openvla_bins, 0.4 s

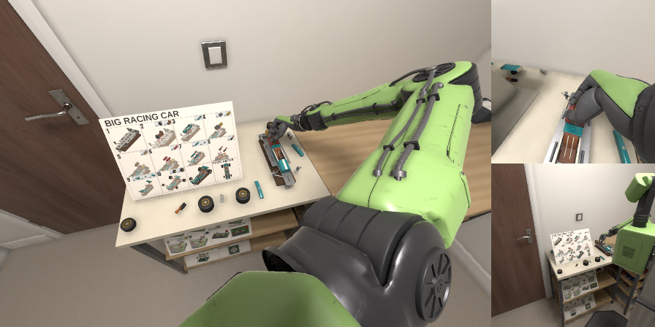R 107 -110 763, -50 62 60, -22 -76 61, 6, tips 17 31 124, 16 59 125, 6 43 75, -10 40 66. Base. Head -38 52. Camera 622, 0 -62 -79

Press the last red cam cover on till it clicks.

127 124 127 128 128 128 15 127 128 128 127 129 128 128 128 128 128 128 128 128 128 128 128 128
